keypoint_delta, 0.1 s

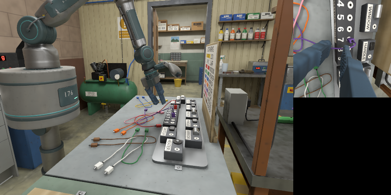R 76 247 855, 36 93 0, 82 -32 -48, 25. Base. Camera 1237, 0 25 97, 100 2 0

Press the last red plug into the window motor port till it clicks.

R452522470546476544529480521 B500500500
